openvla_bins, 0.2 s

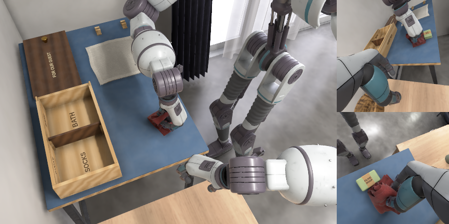R -18 22 1194, -47 21 86, 65 74 18, 8, tips 24 38 154, 29 67 154, 5 66 153. L 100 215 945, 1 59 81, 84 43 -32, 52, tips 21 -22 153, 30 -94 154, 6 -94 154. Camera 1038, 0 -59 -80

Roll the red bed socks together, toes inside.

131 140 138 142 110 138 0 128 124 130 128 131 130 128 130 129 128 128 128 128 128 128 112 128 128 128 128 128 128 128 128 128
